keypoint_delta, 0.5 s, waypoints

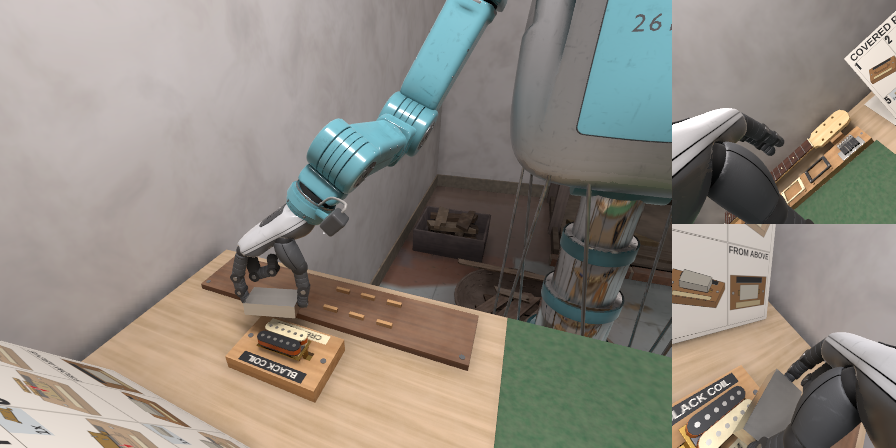R -112 331 398, -3 99 -12, -99 -1 15, 47, tips 15 4 125, 15 86 126, 7 45 63. L 295 -4 180, 0 100 0, 45 0 90, 96, tips 15 12 123, 21 -106 124, 4 -106 125. Base. Camera 414, -3 48 87, 100 7 0

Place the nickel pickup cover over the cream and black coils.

R519512466473499488511500511t501514500i501487500m500500500 L500500500 B500500500
